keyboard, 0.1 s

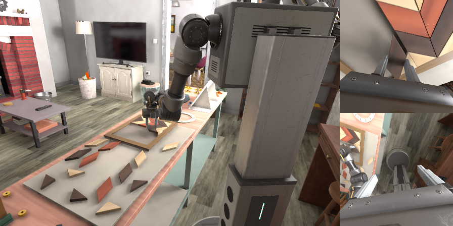R 352 71 1050, 0 100 0, 100 0 9, 110. L -96 562 1138, 0 100 -1, 95 0 30, 43. Base. Camera 621, 1 38 93, 100 -4 0

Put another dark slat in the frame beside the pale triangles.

L> w1 x5
